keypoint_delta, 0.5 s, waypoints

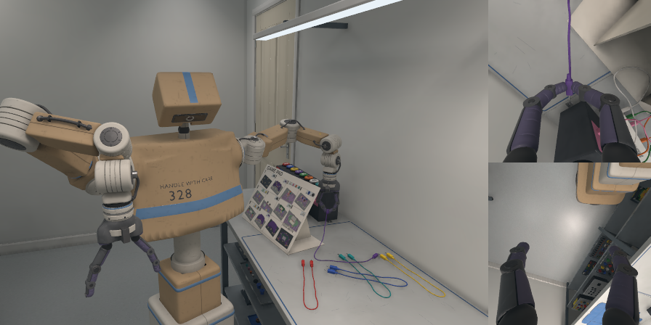R -264 430 643, 0 100 0, 80 0 60, 126, tips 0 -74 146, 0 74 147. L 374 582 1385, 0 100 0, -95 0 30, 4, tips 0 10 144, 0 -10 145. Base. Camera 699, 0 25 97, 100 0 0

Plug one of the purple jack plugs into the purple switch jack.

R501499500499501499499501499i500500500 L458472591509500509488500493t500468478i500545464 B500500500
